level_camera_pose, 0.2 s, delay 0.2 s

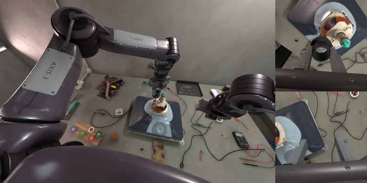R 355 440 229, 29 89 35, 85 -8 -51, 58. L 117 442 361, 0 100 0, 87 0 49, 34. Base. Head 15 50. Camera 914, 0 77 64, 100 0 0
R589610307529589535585492449058 L529610340500600500587500549034 B500500500 E500500

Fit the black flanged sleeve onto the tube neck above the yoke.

R589610307529589535586492449058 L538611345500600500587500549029
